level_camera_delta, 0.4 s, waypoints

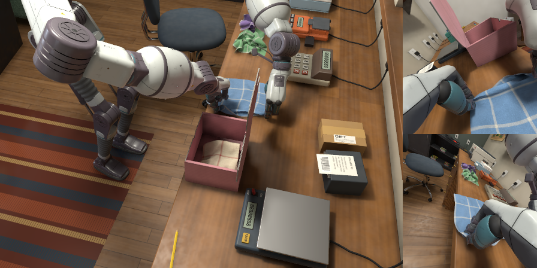R 59 972 1004, 1 100 0, 62 -1 78, 0, tips 17 51 153, 31 62 155, 9 56 79. L 252 971 964, -3 100 2, 7 -1 100, 0, tips 23 -48 154, 27 -67 156, 9 -56 79. Base. Camera 1743, 0 75 66, 100 0 0

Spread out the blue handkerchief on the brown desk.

R498501497501500500500t505498500i493505500m500499510 L500501496t498501499i497498499m500501510 B500500500
